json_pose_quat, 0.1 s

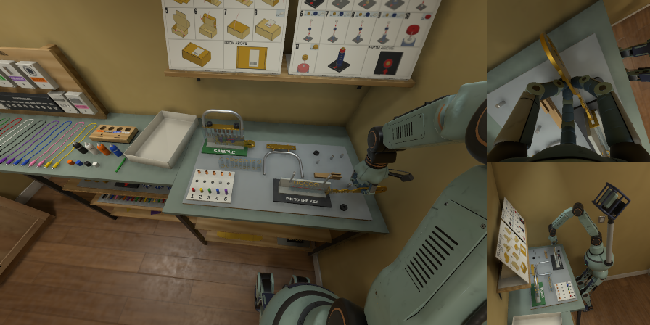R 393 -213 101, -7 -25 -96, -54 82 -18, 1, tips 0 -8 146, 10 6 146, -6 2 145. Base. Camera 47 217 665, 60 6 -80, 10 -100 0
{"arm": {"position": [0.393, -0.213, 0.101], "rotation": [0.069, 0.275, -0.952, 0.114], "gripper": 0.001, "thumb": [0.000, -0.008, 0.146], "index": [0.010, 0.006, 0.146], "middle": [-0.006, 0.002, 0.145]}, "base": [0.000, 0.000, 0.000]}

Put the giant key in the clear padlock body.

{"arm": {"position": [0.393, -0.206, 0.099], "rotation": [0.067, 0.276, -0.953, 0.103], "thumb": [0.000, 0.003, 0.140], "index": [-0.007, -0.004, 0.136], "middle": [0.009, -0.004, 0.136]}}
